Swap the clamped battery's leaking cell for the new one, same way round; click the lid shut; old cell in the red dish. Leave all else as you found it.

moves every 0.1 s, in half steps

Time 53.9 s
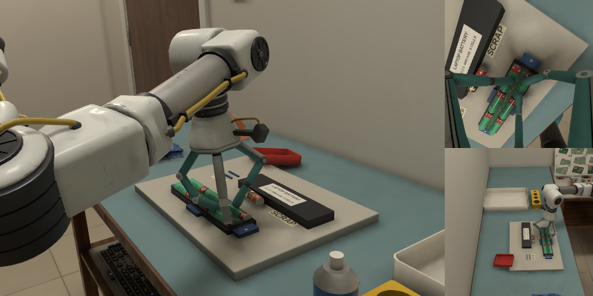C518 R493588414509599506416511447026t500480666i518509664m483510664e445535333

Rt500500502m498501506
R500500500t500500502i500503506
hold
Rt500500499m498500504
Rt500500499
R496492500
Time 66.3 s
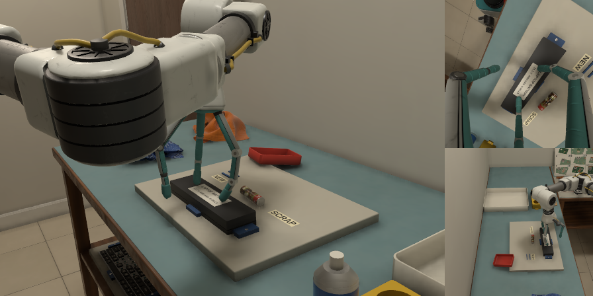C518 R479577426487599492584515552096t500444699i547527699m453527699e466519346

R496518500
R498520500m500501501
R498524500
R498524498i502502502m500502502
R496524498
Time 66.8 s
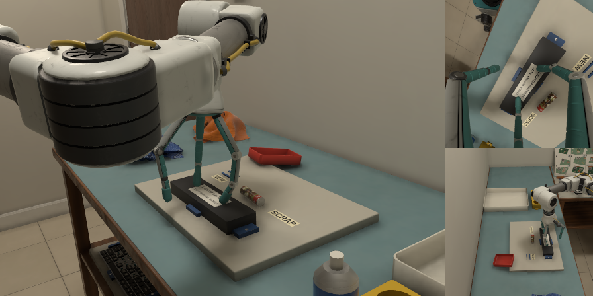C518 R479578426489599493584513552095t500444699i546525698m452525698e465519346

R496520496i503503503m501503503
R496510496i504504503m501504503
R498494496
R496468498i504504502m501504502
R498438500i504504501m500504501e511480509
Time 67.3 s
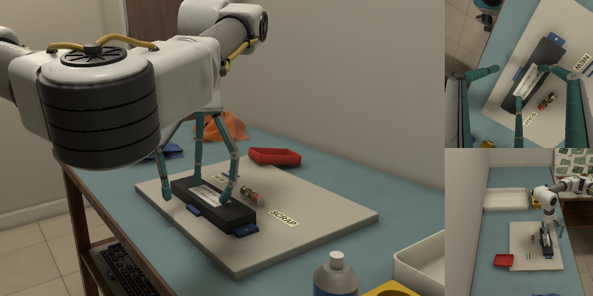C518 R479578426489599493584513552096t500444699i547527700m453527700e465520346

R496412500i501501500m500501500
R494404500i498499499m500498499
R494420500i498498499
R496440502
R498466500
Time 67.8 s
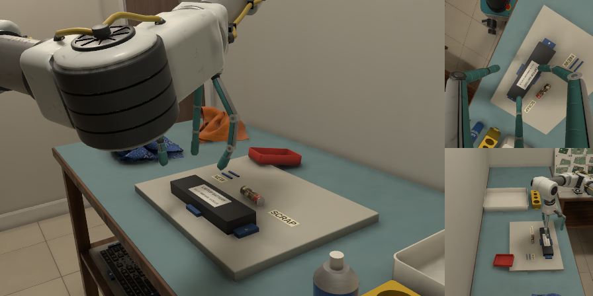C518 R479560426488599492584515552097t500444699i548528700m453528700e468515349

R496484500
hold
hold
R502500502500500498500t500503500i498499499m502499499
R508502504t500509500i493496499m507496499
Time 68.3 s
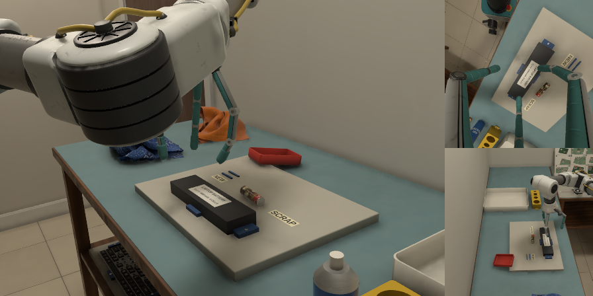C518 R479559426487599492584515552096t500445699i547528700m454527700e469514349

R516506507502502496500t500512501i490494500m510494500
R524508507502502496500t500512500i490494500m510494500
R531512510502504494500t500512500i490494500m510494500
R539514512504504494500t500512500i490494500m510494500
R543516517504506492500t500512500i490494500m510494500
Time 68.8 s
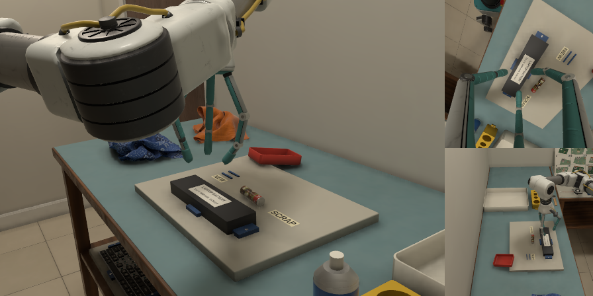C518 R486562428491599494586511551057t500466700i531518699m470518699e469514350

R547516517504506492500t500503499i496498499m504497499
R547518517504504492500t500515496i481489495m519489495
R549518517504504492500t500502500i497498500m502498500
R547518517504504492500t500508499i490494498m510494498
R547518517505506490500t500494502i507504503m493504503
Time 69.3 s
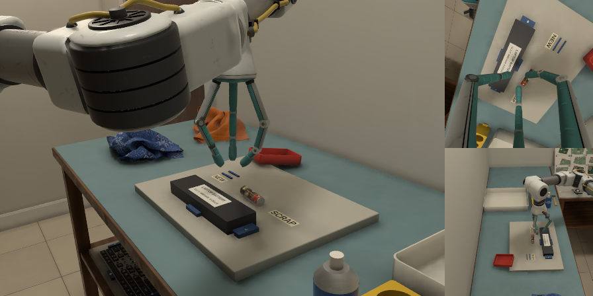C518 R497566432495600497588505548031t500477698i519511697m482510697e471512352

R543518517504506492500
R539520514504504492500
R531526512502504494500
R521530509502502494500
R512530505
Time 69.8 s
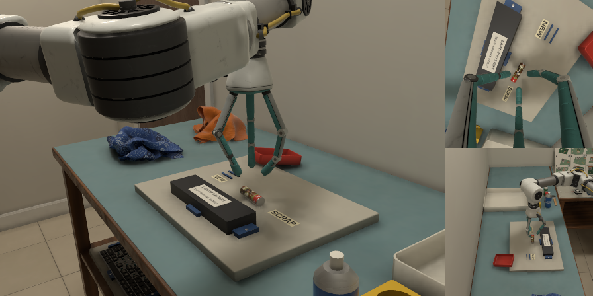C518 R505572435500600500589500545043t500472699i524514700m476514700e472510353

R504530500
R500524500
R498518500
R496510502
R496504500
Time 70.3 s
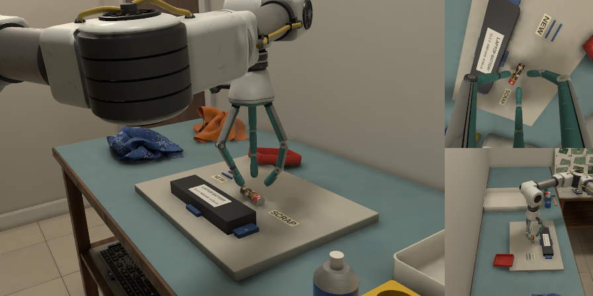C518 R506577435500600500589500545043t500472699i524514700m476514700e472511353

hold
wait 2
R498508494500502500500
R501522490500504500500
R501534490
R498534494
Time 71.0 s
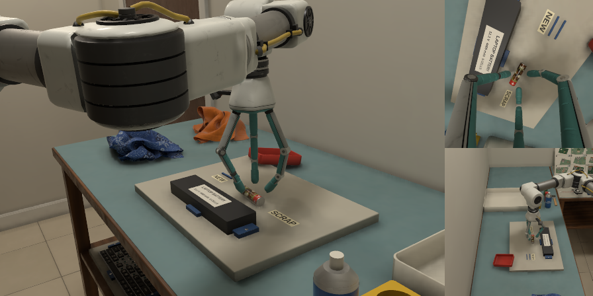C518 R506580434500600500590500544043t500472699i524514700m476514700e471512352

R498522500
R496510500
hold
hold
hold
Rt500502500i497499500m503499500
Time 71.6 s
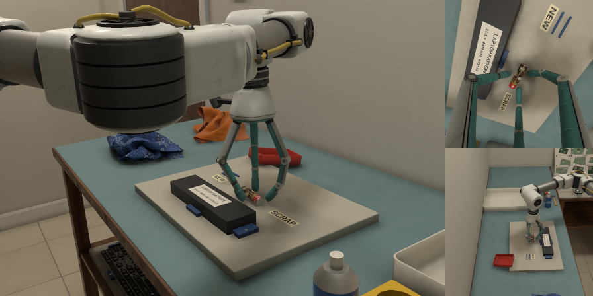C518 R506583434500600500590500544043t500472699i524514700m476514700e471513352

R498498500t500504500i496497500m504498500
Rt500504500i496497500m504497500
Rt500504500i496497500m504497500
R496498500t500504500i496498500m504497500
Rt500504500i495498500m504498500
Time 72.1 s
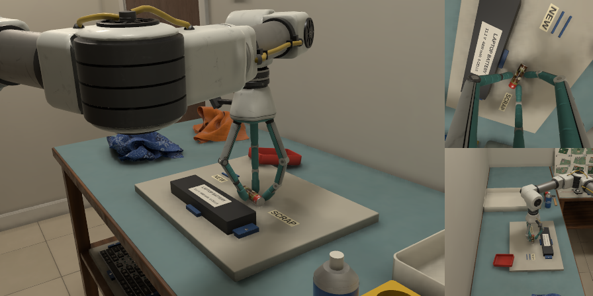C518 R506584434500600500590500544030t500478699i519510699m482510699e471513352

Rt500504500i496498500m504498500
Rt500504500i496498500m504498500
R498498500t500499500i496497500m504497500
Rt500499500i495497500m505497500
Ri495497500m505497500
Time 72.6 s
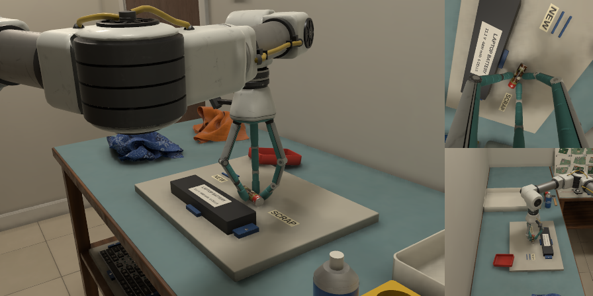C518 R506584434500600500590500544020t500479700i512508700m488507700e471513352

Ri495497500m501499500
Ri495496500
Ri495496499
Ri494496499
Rt500501500i494495499
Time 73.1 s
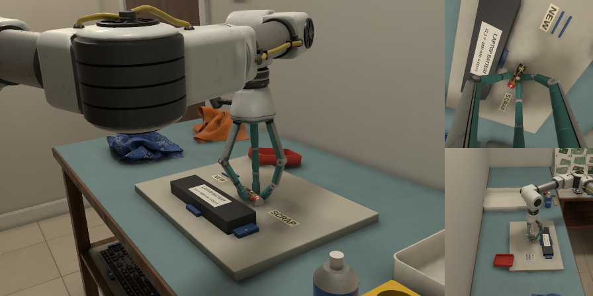C518 R506584434500600500590500544017t500478700i508506700m488507700e471513352

Ri494495499
Rt500503499i496496498m504498499
Rt500507498i492494496m509495497
Rt500512496i487491493m514492494
Rt500513496i486490493
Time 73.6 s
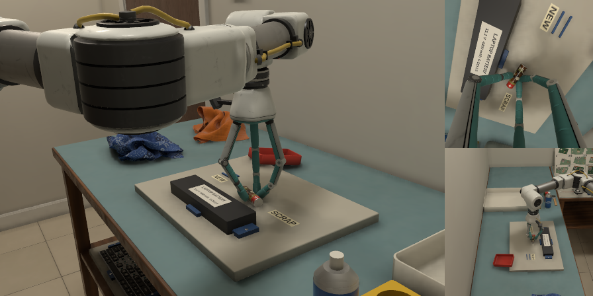C518 R506584434500600500590500544011t500479699i504505699m494505698e471513352

R498494500i488489494
R496480500
R498464502m508493497
R500446508500506500500
R503440518498514498500
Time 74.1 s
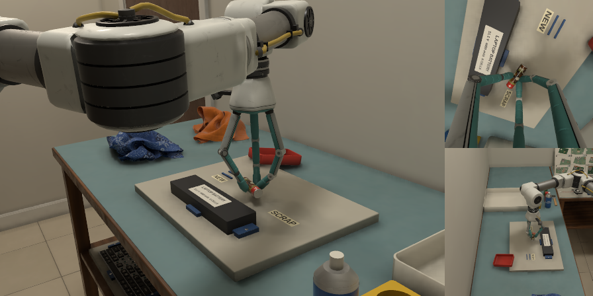C518 R506578435500600500591500542010t500479699i503505699m494504698e471513352

R510452541496534498500i490488494
R518468567492554498500
R526486592490576497500e560416598
R531494608488588497500e563414624
R533498616490594497500e554416638
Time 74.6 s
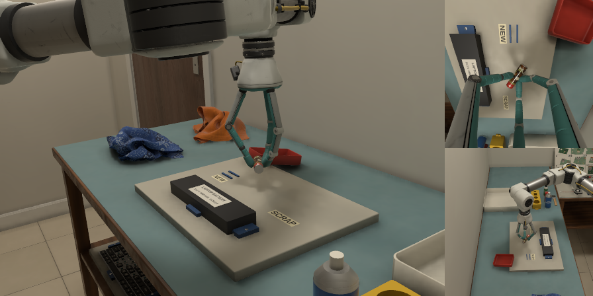C518 R511573448501600494600500503010t500479699i504505699m494504698e481498368

R535496620490598499500
R535498618490598501500i491487494m508493496e533426654
R537496618490598501500
R537498614492596504500e515462655
R536496608492592504500e505476647
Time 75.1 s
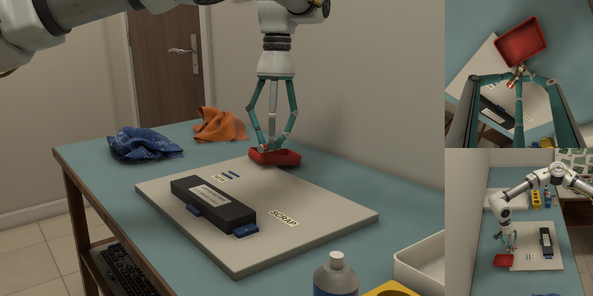C518 R519573476491599488573498431010t500479699i504504699m494504698e488483402

R532498594494582504500e502498626
R527498578496566502500
R517508551498546502500
R508514529500526500500m507494497
R501512512500512500500
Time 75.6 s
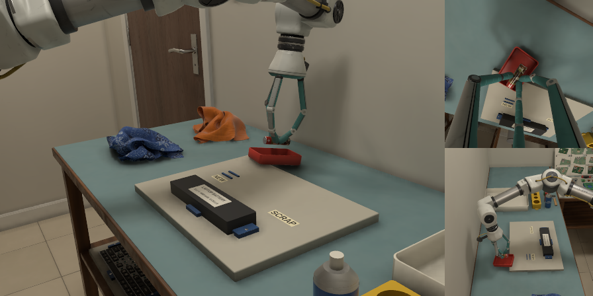C518 R523575489484598489540497409010t500479699i504504699m494504698e488484422

hold
hold
Ri491487494m506494497
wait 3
R496506498t500513496
R494516498i492486494
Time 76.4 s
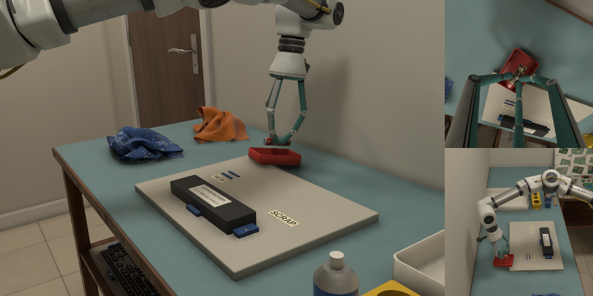C518 R523576490484598490540497408010t500479699i504504699m494504698e488484422

R494526496
R494528498
R494528498
R494524498i492487495m505494498
R494516496
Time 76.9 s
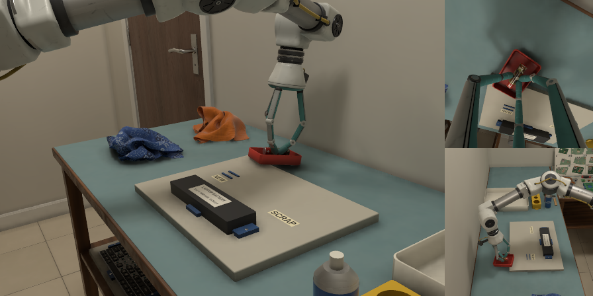C518 R523582489484598490540497408010t500478699i504504699m494504698e488487422

hold
hold
hold
Rt500510497i494490496m504495498
Rt500503499i498497499m501498499
Rt500499500i501500500m499500500
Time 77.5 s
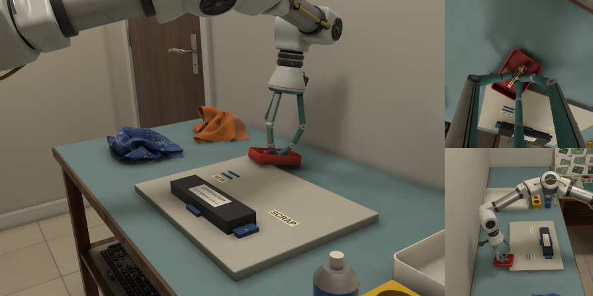C518 R523583489484598490540497408011t500477699i504504699m493504698e488487422

Rt500499500i501501500m499501500
Rt500499500i502501500m498501500
R496498500t500498500i502501500m497501500
Rt500495500i507503500m493504500
Ri512506500m489506501
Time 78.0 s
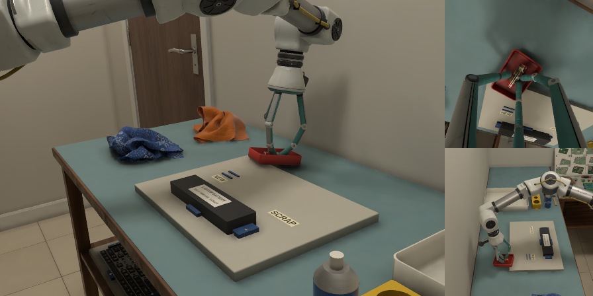C518 R523583489484598490540497408019t500474699i508506699m490506698e488487422

Rt500498500i512506500m490506501
Rt500502500
Rt500503500i504501500
Rt500504500
R498494500t500503500i501500500
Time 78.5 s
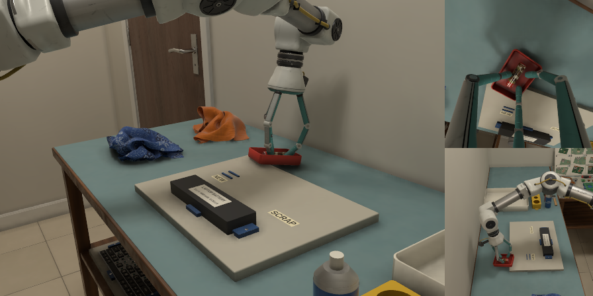C518 R523584489484598490540497408034t500475699i520511699m480511699e488487422

R498480500
R498460500
R496434500
R496414500
R496396500
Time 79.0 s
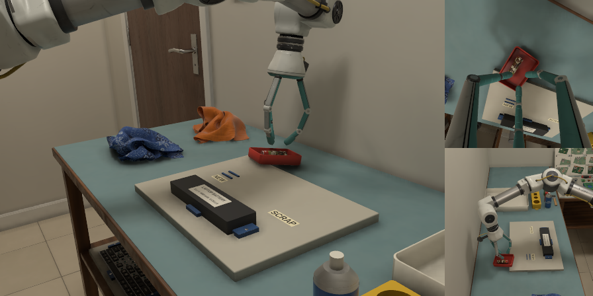C518 R523573489484598490540497408034t500476699i520512699m480511699e488483421

R496390500
R496402498
R496424498e494484500
R496454500
hold
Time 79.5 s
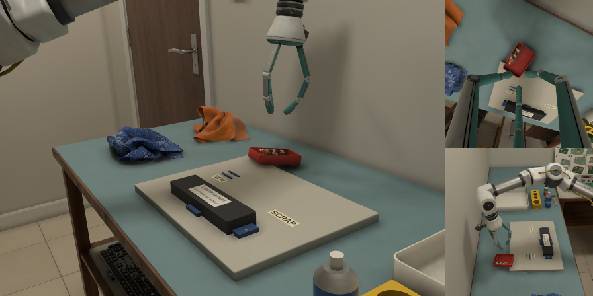C518 R523556489484598490540497408034t500476699i520512699m480511699e486476420

hold
hold
hold
hold
hold
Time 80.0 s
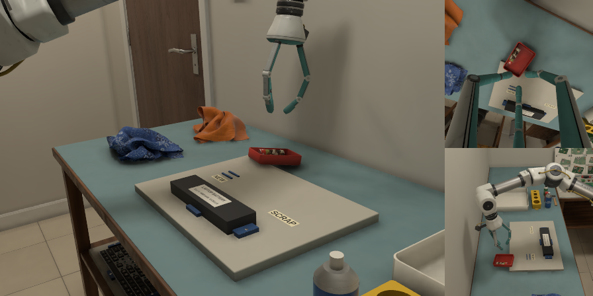C518 R523556489484598490540497408034t500476699i520512699m480511699e486476420

hold
hold
hold
hold
hold
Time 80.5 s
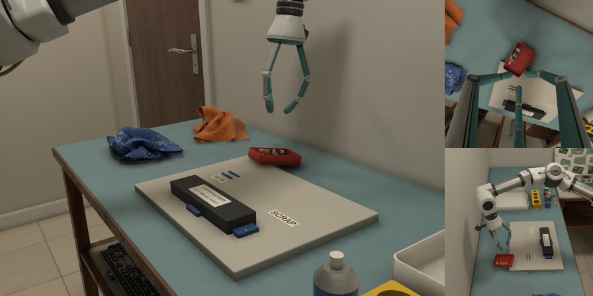C518 R523556489484598490540497408034t500476699i520512699m480511699e486476420

done
